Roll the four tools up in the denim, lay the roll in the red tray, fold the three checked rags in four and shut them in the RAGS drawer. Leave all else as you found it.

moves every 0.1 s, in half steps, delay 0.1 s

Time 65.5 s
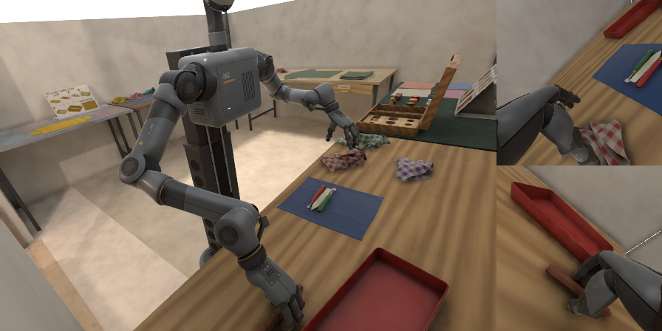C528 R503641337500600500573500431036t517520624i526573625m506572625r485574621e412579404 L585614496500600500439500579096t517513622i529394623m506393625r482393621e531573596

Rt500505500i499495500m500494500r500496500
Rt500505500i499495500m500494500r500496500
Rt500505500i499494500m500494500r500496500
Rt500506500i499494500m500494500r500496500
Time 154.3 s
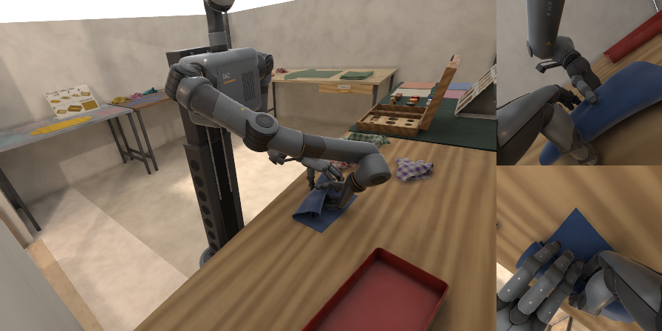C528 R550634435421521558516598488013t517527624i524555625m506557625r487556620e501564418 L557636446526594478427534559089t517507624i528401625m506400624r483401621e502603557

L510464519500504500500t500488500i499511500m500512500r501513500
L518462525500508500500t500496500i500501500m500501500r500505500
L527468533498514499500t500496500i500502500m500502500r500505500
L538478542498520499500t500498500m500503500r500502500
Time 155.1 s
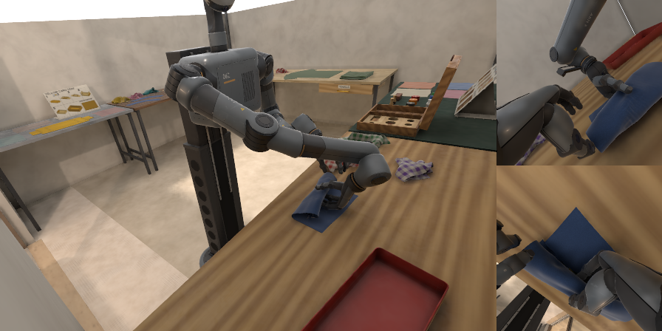C528 R550634435421521558516598488013t517527624i524555625m506557625r487556620e501564418 L569625461521593470446536576064t517493624i527412625m506413624r484416621e517595576

L535498524497534497500t500498500i500501500m500501500r500502500e584432550
Rm500492497 L528504516497530497500t500494500i500503500m500503500r500503500e580432536
L526506509496530499500t499500500i500501500m500501500r500499500e578432522
Ri499489496 L526506506496532499500
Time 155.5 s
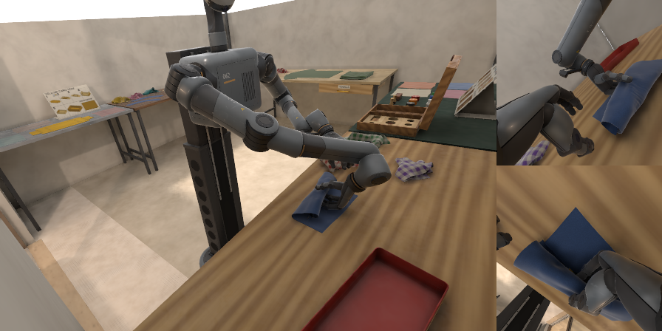C528 R549634435421521558516598488013t517527624i524555625m506557626r487556620e501564418 L576624465515592464467539586057t517489624i527415625m506415625r484418621e535580588

L527506505496532499500m500499500
L526508503494530500500t500502500
Ri499489496 L526508501494530500500
Rt501520495 L525508498494530500500
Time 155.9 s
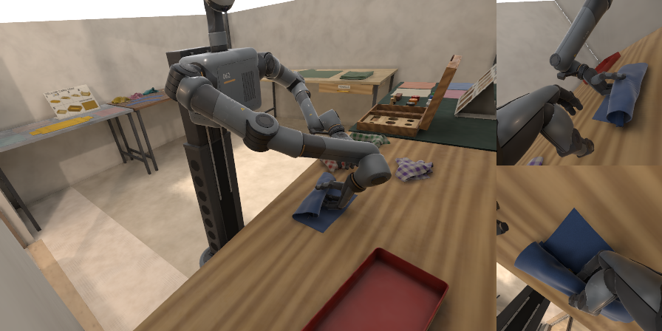C528 R550634435421521558516598488013t517527624i524555625m506557626r487556620e501564418 L582625466506590458488543590060t517491624i527415625m506415625r484415621e553564588

L525508498496530499500
L524508497494530500500
Ri499488496m500491497 L521508494496532502500
L518510491496532502500
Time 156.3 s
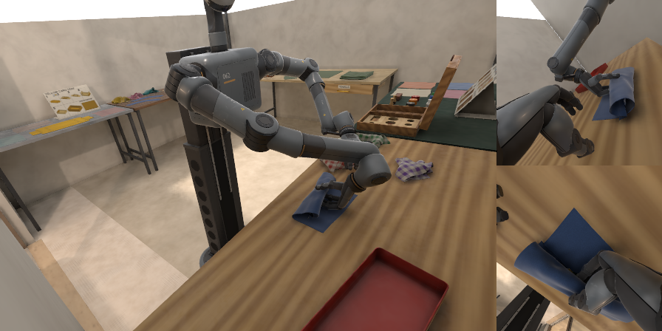C528 R550634435421521558516598488013t517527624i524555625m506557626r487556620e501564418 L587626465496588453508547588060t517491624i527415625m506415625r484415621e568550580

Rt501521494m500491496 L516512490496532502500
Ri499488495m500491496 L513514488496532502500
L513516488496532502500
L513518488496532502500
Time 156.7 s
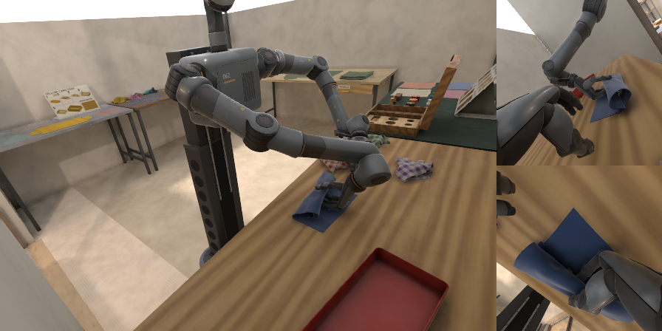C528 R550634435421521558516598488013t517527624i524554625m506557626r487556620e501564418 L591628463484587453528550582060t517492624i527415625m506415625r484415621e576547568

L514518486496530502500
L513518485496530502500
L509518486499524502500
L506512490499516502500
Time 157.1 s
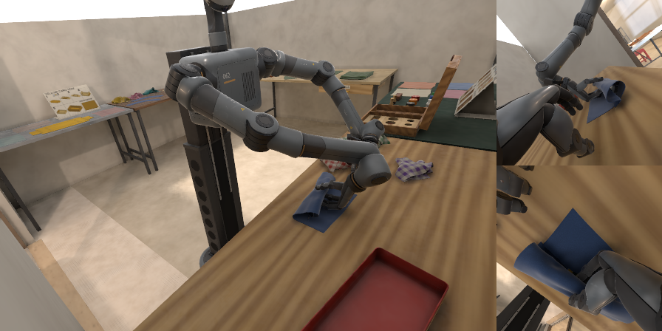C528 R550634435421521558516598488013t517527624i524554625m506557626r487556620e501564418 L593632460472585455545553572060t517492624i527415625m506415625r484415621e579551554

L502506494500508500500
L500502500500504500500
hold
hold
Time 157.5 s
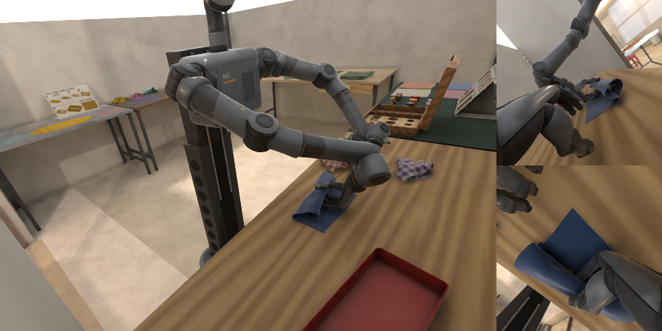C528 R549634435421521558516598488013t517527624i524554625m506557626r487556620e501564418 L594633459469585457549553569060t517492624i527415625m506415625r484415621e580553548

R501502498497500495500
R501500498495500490500
R501500496490502487500 L498502499
R503500497487502481500
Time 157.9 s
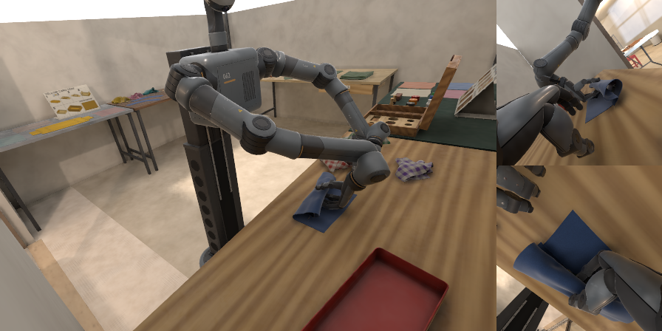C528 R550634435422525557520597486013t517527624i524554625m506557626r487556620e498565415 L594633459469585457549553569060t517492624i527415625m506415625r484415621e580554548

R503500497486502480500e465494452
R503498497486502480500 L500502500
R503500497486502480500t502517496i499491497
R503500500486502480500
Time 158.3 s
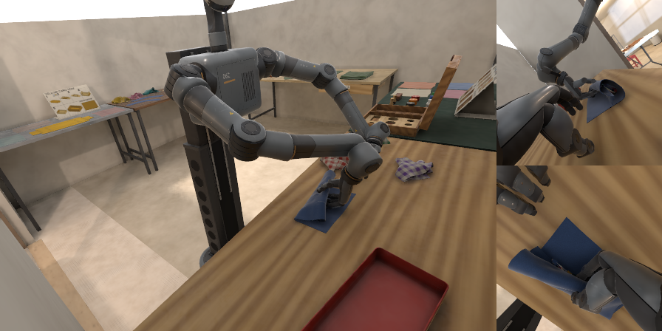C528 R551635434428543554535590474002t516534623i524553625m506550623r487556620e491564405 L594633459469585457549553569060t517492624i527415625m506415625r484415621e580554548

R501500498487500481500
R501500498487500481500t502513496i499488496
R501502498486502480500
R501502498486502480500
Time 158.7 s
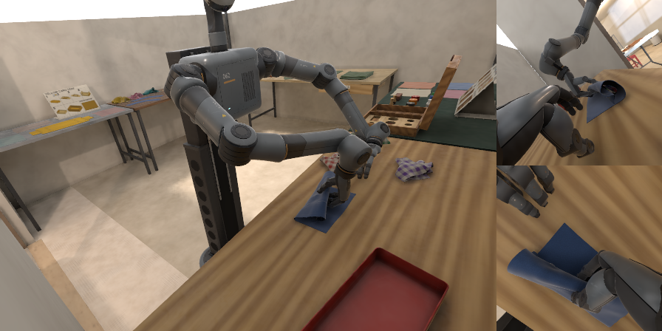C528 R552635433436559549547581465002t516534623i524555626m506550623r487556620e485564399 L594633459469585457549553569060t517492624i527415625m506415625r484415621e580554548

R500502500484502481500t503514496
R500502500484502481500i499487495m500498499
R501504498486500480500
R500504500486500480500
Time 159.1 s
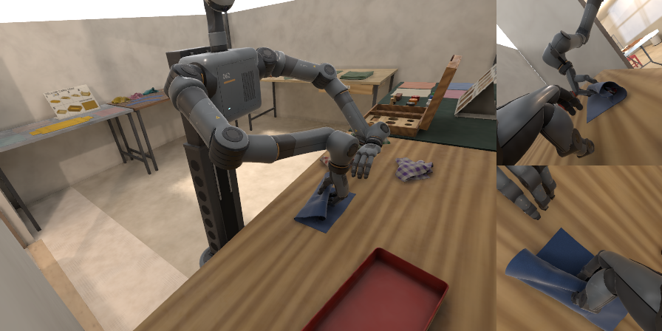C528 R552636433446573542558568455002t515533623i524554626m506550623r487556620e479564395 L594633459469585457549553569060t517492624i527415625m506415625r484415621e580554548

R500506500484502481500
R500506500486502483500
R500504500489500485500
R499504502492500488500
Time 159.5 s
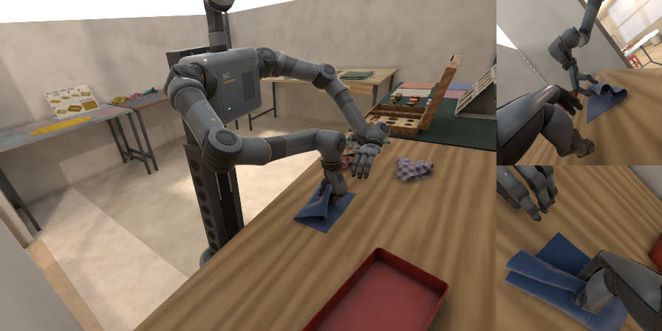C528 R553637432457584533566554448002t515533623i524554625m506550623r487556620e475564393 L594633459469585457549553569060t517492624i527415625m506415625r484415621e580554548

hold
hold
hold
hold
hold
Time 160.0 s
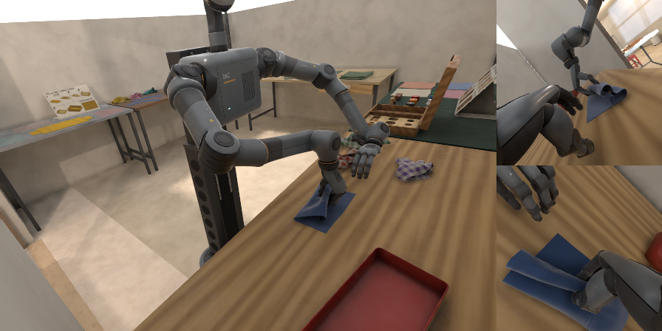C528 R553637432460586531568551447002t515533623i524554625m506550623r487556620e473565392 L594633459469585457549553569060t517492624i527415625m506415625r484415621e580554548

R500500500
hold
R500500500
hold
R500502500498500499500
R500502500
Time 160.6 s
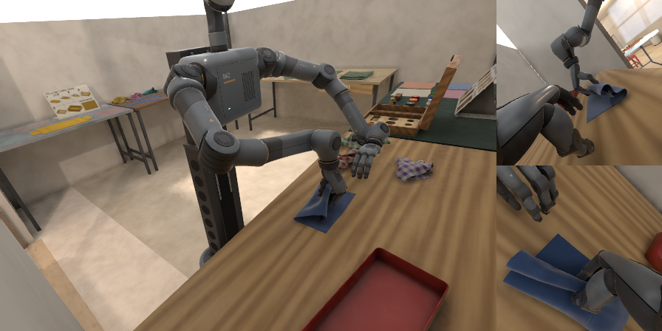C528 R553637433460586531568551447002t515533623i524554625m506550623r487556620e473564392 L594633459469585457549553569060t517492624i527415625m506415625r484415621e580554548

R497498503497502497500
R493496505494504492500
R489494507490508487500e485496490
R485492508486510483500
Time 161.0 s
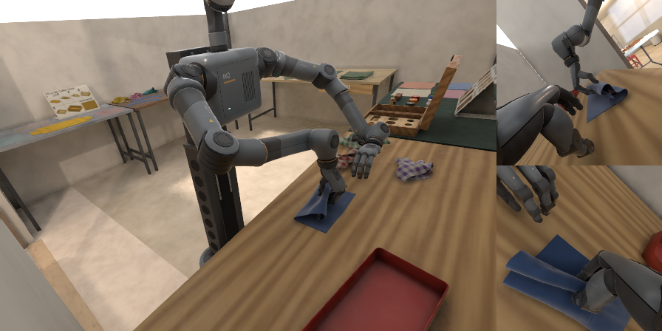C528 R552636433464588529569547444002t515534623i524554625m506550623r487556620e472565392 L594633459469585457549553569060t517492624i527415625m506415625r484415621e580554548

R485490508483510483500
R485494511484512484500
R485498511484512484500
R485500511484512484500
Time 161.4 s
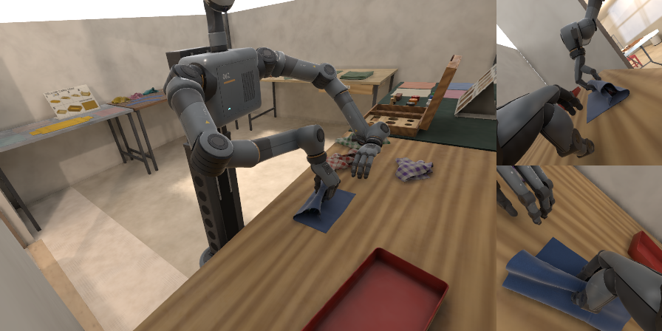C528 R550634434477595521569531434002t515534623i524554625m506550623r487556620e469565390 L593633459469585457549553569060t517492624i527415625m506415625r484415621e580554548

R485500511484512484500
R485504511484512484500
R488504511482512485500
R488504511483512486500
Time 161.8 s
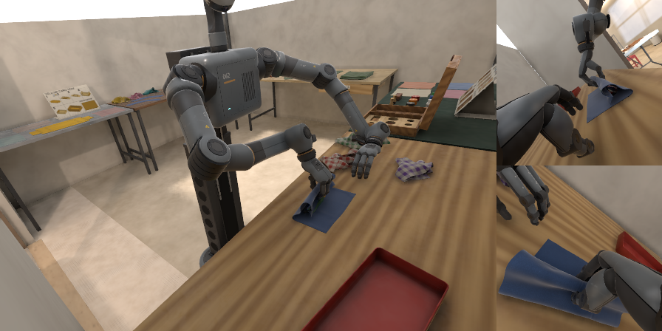C528 R547634436490599511565515426002t515534623i524554625m506550623r487556620e466569392 L594633459469585457549553569060t517492624i527415625m506415625r484415621e580554548

R489504509486510488500
R492502506491506492500
R495502503495504496500
hold
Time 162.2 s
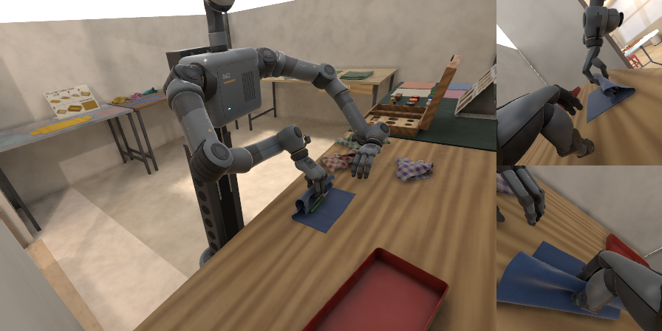C528 R546634438500600501560501420002t515534623i524554625m506550623r487556620e467572394 L594633459469585457549553569060t517492624i527415625m506415625r484415621e580554548

hold
hold
hold
hold
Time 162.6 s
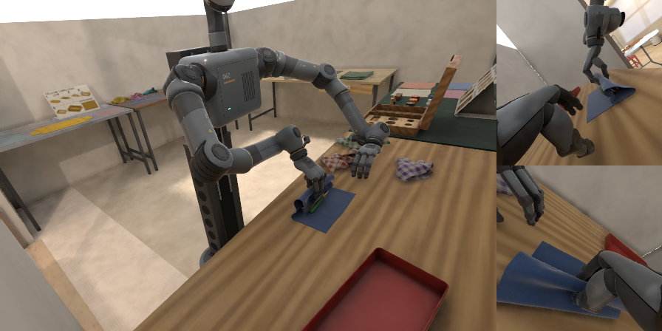C528 R545634438500600500560500420002t515534623i524554625m506550623r487556620e467572394 L594633459469585457549553569060t517492624i527415625m506415625r484415621e580554548

R501496498
R503492497499500502500
R505492497e508490496
R510494495m500498499
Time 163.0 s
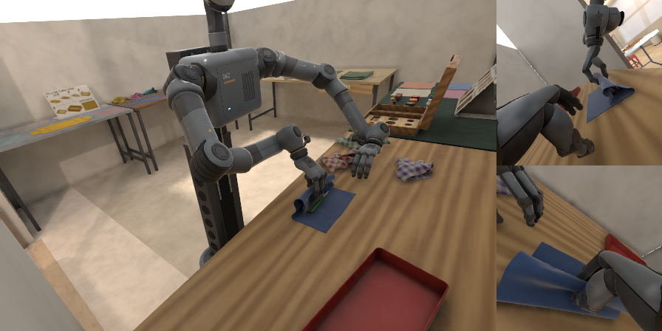C528 R546633438500600500560500420002t515534623i524554625m506550623r487556620e467572394 L594633459469585457549553569060t517492624i527415625m506415625r484415621e580554548

R512498492
R515500489
R515502489
R511504491
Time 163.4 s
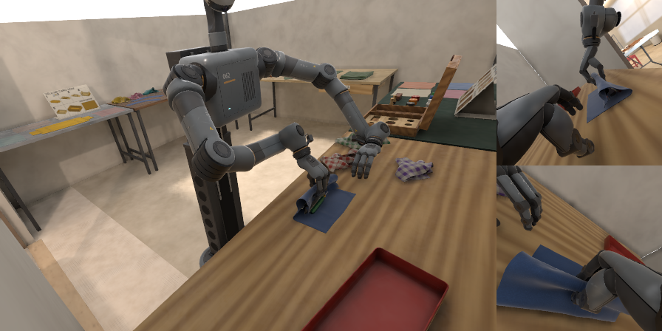C528 R548632436499600500560500420002t515533623i524554625m506550623r487556620e468571394 L594633459469585457549553569060t517492624i527415625m506415625r484415621e580554548

hold
hold
R500502500
hold
hold
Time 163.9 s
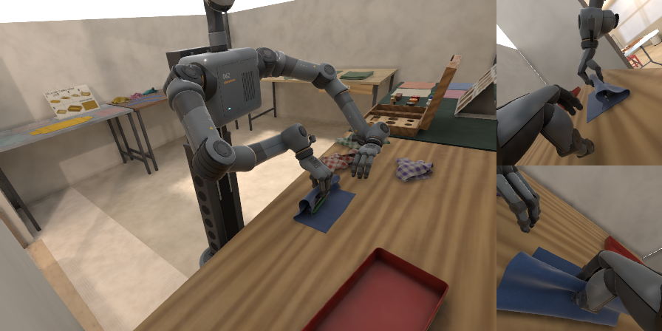C528 R550633435500600500560500420002t515533623i524554625m506550623r487556620e469570394 L594633459469585457549553569060t517492624i527415625m506415625r484415621e580554548

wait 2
Rt503511497i499492497m500501500r500502500
Rt502500500i500505500m500512502r499509501
Rt502489501i502518501m500520502r499516501
Rt501485501i502520500m500522501r499512500
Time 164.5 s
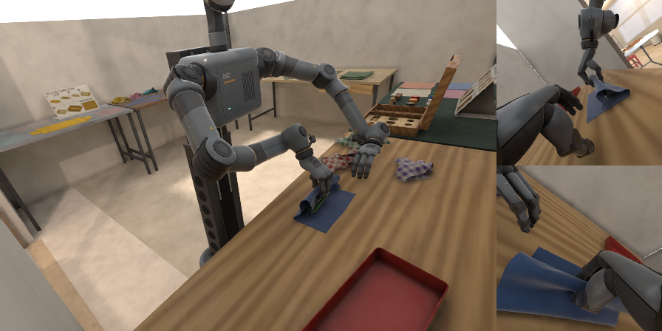C528 R550633435500600500560500420004t516534623i524555625m506553624r486559621e469570394 L594633459469585457549553569060t517492624i527415625m506415625r484415621e580554548

Rt500485501i502517499r499510500
Rt500493500i501507499
hold
hold
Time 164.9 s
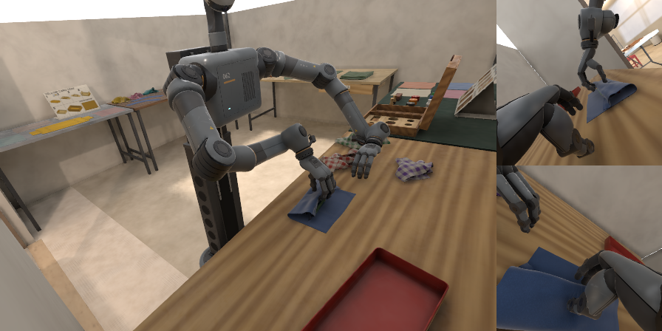C528 R550633435500600500560500420040t517519624i526575625m506574625r485574621e469570394 L594633459469585457549553569060t517492624i527415625m506415625r484415621e580554548

hold
hold
hold
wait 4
R500502500502496501500t500497500i500502500m500503500r500503500
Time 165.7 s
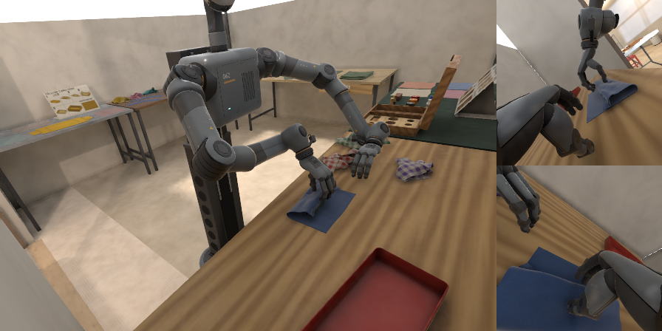C528 R550633435500600500560500420040t517518624i526575625m506575625r485575621e469570394 L594633459469585457549553569060t517492624i527415625m506415625r484415621e580554548

R500500500506494502500t500492500i501508500m500508500r499508500
R498498499510492506500t500487500i501513500m500513500r499513500
R497498500511490509500t500485500i501514500m500514500r499514500
R500498500512488510500t500490500r499510500
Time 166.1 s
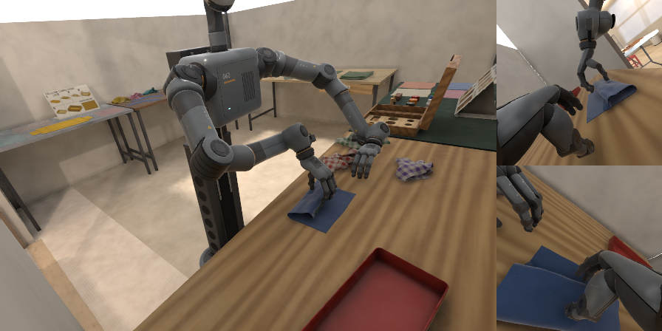C528 R549632435496600505564506423060t517509624i527586625m506585625r484585621e468569393 L594633459469585457549553569060t517492624i527415625m506415625r484415621e580554548

R500500500512488510500
R501500498511490512500
R501502498511490512500e504484493
R501506498514492512500
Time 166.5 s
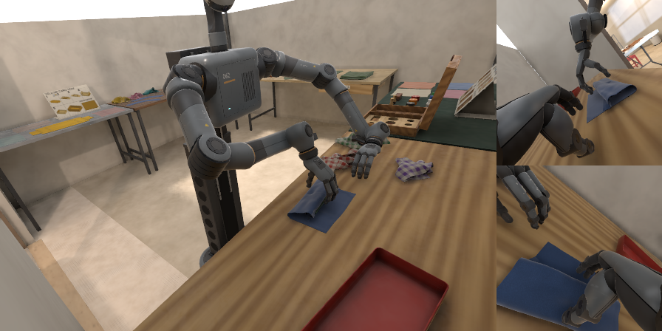C528 R549632435487598513569518430074t517501624i528592625m506592625r483592621e467567391 L594633459469585457549553569060t517492624i527415625m506415625r484415621e580554548

R500510497512492513500
R500514497512492513500
R501516496511494512500
R501516496509496511500
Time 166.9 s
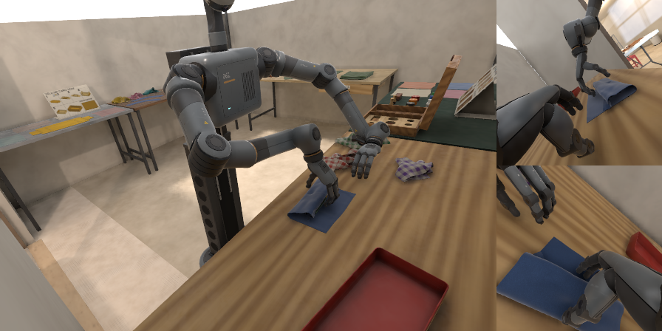C528 R549634435477595521570532436074t517501624i528592625m506592625r483593621e467565390 L594633459469585457549553569060t517492624i527415625m506415625r484415621e580554548

R500514497506496508500
hold
hold
R500502500500500500500
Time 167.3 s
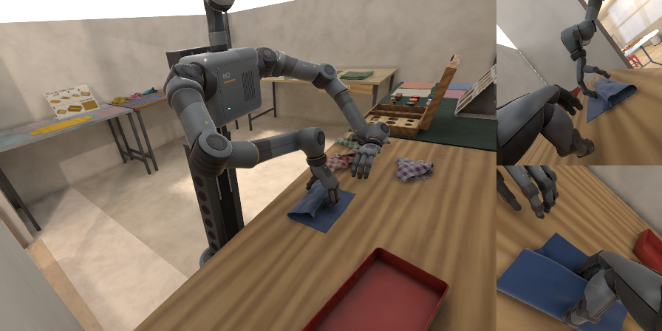C528 R549636435472593524570537439074t517501624i528592625m506592625r483593621e468565390 L594633459469585457549553569060t517492624i527415625m506415625r484415621e580554548

hold
R499502502
R495502503
R491502508
R485502511
R483502514
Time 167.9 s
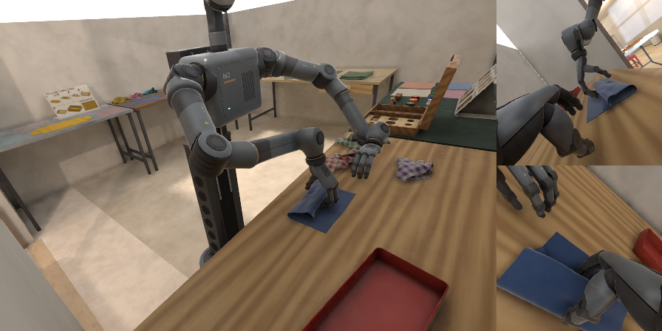C528 R548636435472593524570537439074t517501624i528592625m506592625r483593621e468565390 L594633459469585457549553569060t517492624i527415625m506415625r484415621e580554548

R480502517
R480504517
R479504516
R479502516e494498495
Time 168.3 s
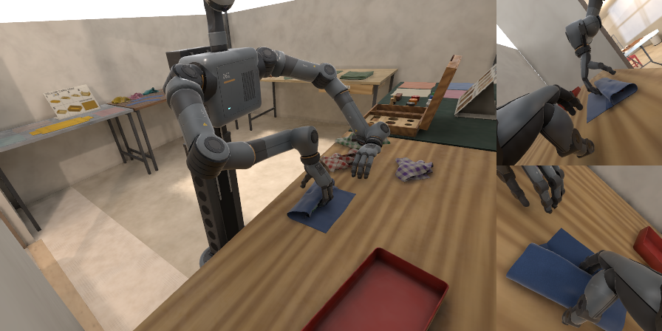C528 R544636439472593524570537439075t517501624i528592625m506592625r483593621e466566390 L594633459469585457549553569060t517492624i527415625m506415625r484415621e580554548

R480502517
R481500516
R484502513
R489502509
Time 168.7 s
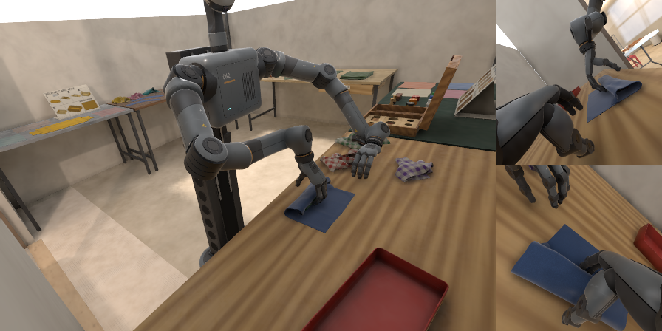C528 R540636442472593524570537439075t517501624i528592625m506592625r483593621e465567390 L594633459469585457549553569060t517492624i527415625m506415625r484415621e580554548

R493502505
hold
hold
hold
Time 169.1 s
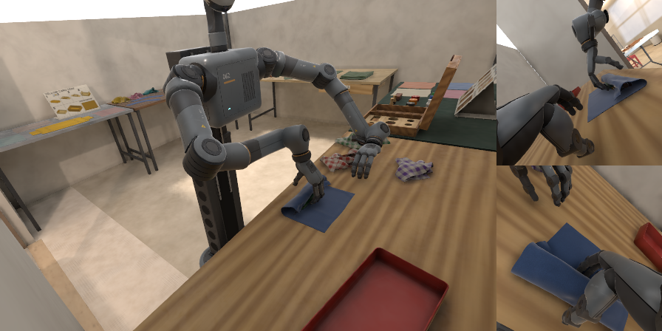C528 R538636443472593524570537439075t517501624i528592625m506592625r483593621e464567390 L594633459469585457549553569060t517492624i527415625m506415625r484415621e580554548

hold
hold
hold
hold
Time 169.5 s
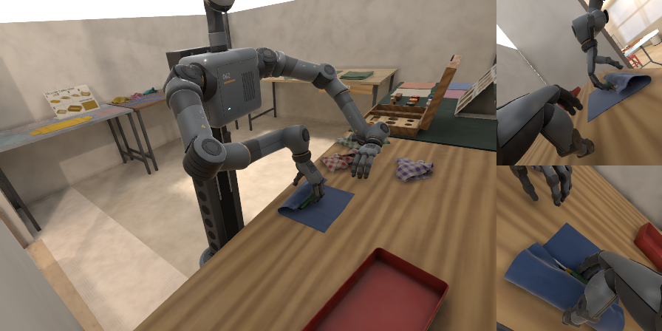C528 R538636443472593524570537439075t517501624i528592625m506592625r483593621e464567390 L594633459469585457549553569060t517492624i527415625m506415625r484415621e580554548

hold
hold
hold
hold
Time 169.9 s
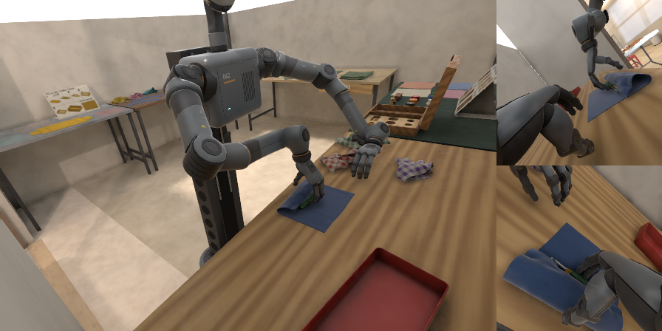C528 R538636443472593524570537439075t517501624i528592625m506592625r483593621e464567390 L594633459469585457549553569060t517492624i527415625m506415625r484415621e580554548

hold
hold
hold
hold
R497502503
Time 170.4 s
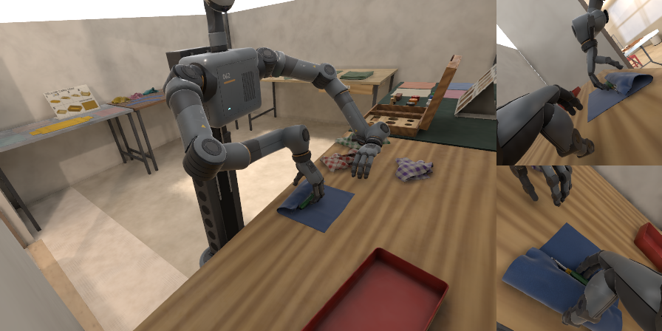C528 R538636443472593524570537439075t517501624i528592625m506592625r483593621e464567390 L594633459469585457549553569060t517492624i527415625m506415625r484415621e580554548

R495502506
R489502509
R485502511
R484502513
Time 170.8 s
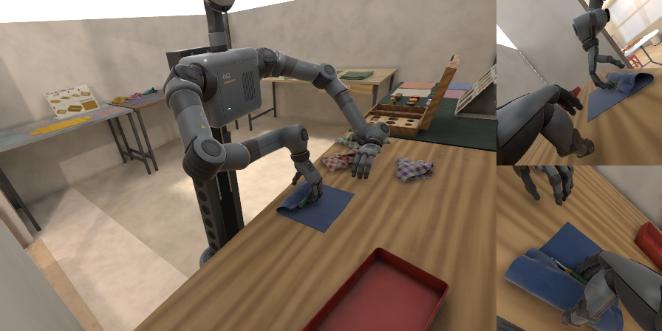C528 R537636445472593524570537439075t517501624i528592625m506592625r483593621e464567390 L594633459469585457549553569060t517492624i527415625m506415625r484415621e580554548

R485502511
R487502512
R487504512
R488504511
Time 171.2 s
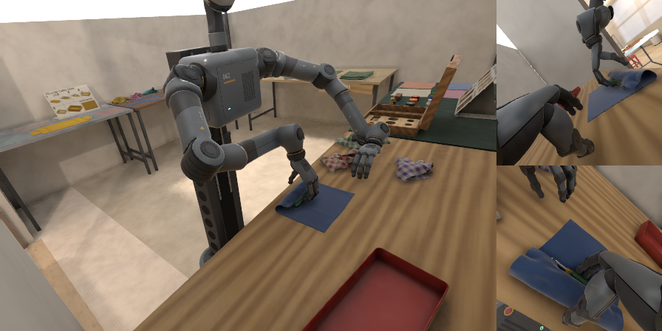C528 R534636447472593524570537439075t517501624i528592625m506592625r483593621e462568390 L594633459469585457549553569060t517492624i527415625m506415625r484415621e580554548

R491502508
hold
hold
hold
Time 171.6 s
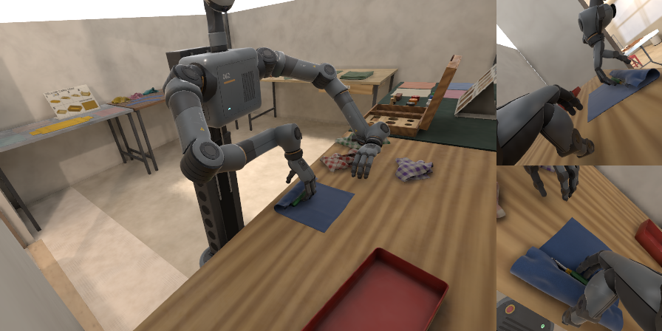C528 R532636449472593524570537439075t517501624i528592625m506592625r483593621e462569390 L594633459469585457549553569060t517492624i527415625m506415625r484415621e580554548

hold
hold
R503498497t500502500i500498500m500497500r500497500 L498500499501494498500t500497500i500503500m500503500r500503500
R506496492t500508500i499492500m500491500r501492500 L497498500503486497500t500496500i500504500m500505500r500504500
R510492488500500497500t500511500i499489500m500489500r501489500 L494498500507480495500t500499500i500500499m500501500
